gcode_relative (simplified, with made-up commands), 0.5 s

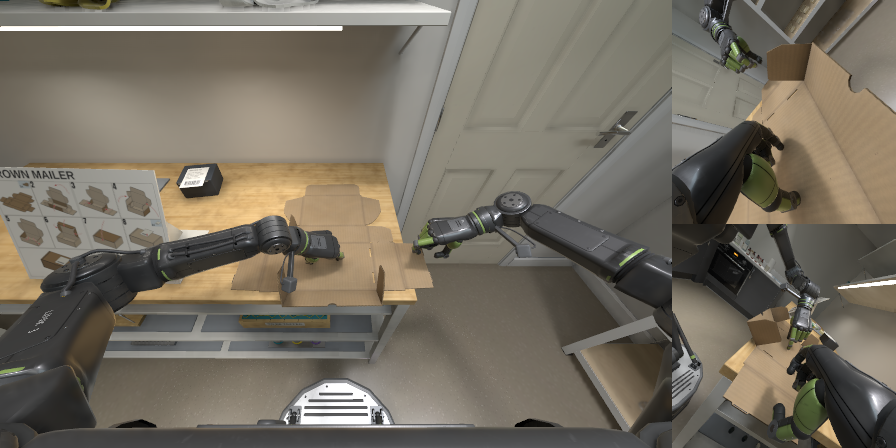R 438 -241 918, -2 33 -94, -5 94 33, 29, tips 16 16 107, 16 77 108, 6 44 74, -10 40 66, -22 39 59. L 449 29 876, 28 4 -96, -18 98 -1, 43, tips 10 -6 124, 13 -85 125, 6 -44 73, -10 -41 65, -21 -39 58. Base. Head 0 48. Camera 97 -2 1423, 67 0 -74, 0 -100 0

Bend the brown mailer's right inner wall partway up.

T1 G91 G1 X6.1 Y-8.6 Z-15.6 A3.9 B0.1 C-0.4 S28.9
T2 G91 G1 X0.0 Y0.0 Z0.0 A0.0 B0.0 C0.0 S47.1
